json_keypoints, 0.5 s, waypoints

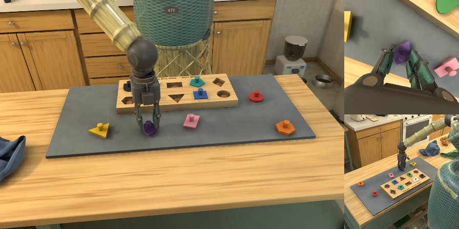R 763 -63 53, 0 0 -100, -27 96 -1, 36. Base. Camera 1520 51 645, -80 -4 -60, -3 100 -2
{"arm": {"points": [762.4, -62.0, 172.5, 770.6, -89.7, 52.7, 755.2, -35.5, 52.4]}, "base": [0.0, 0.0, 0.000]}

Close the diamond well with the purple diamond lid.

{"arm": {"points": [761.0, -62.4, 167.2, 765.5, -77.6, 47.3, 757.3, -48.5, 47.1]}}
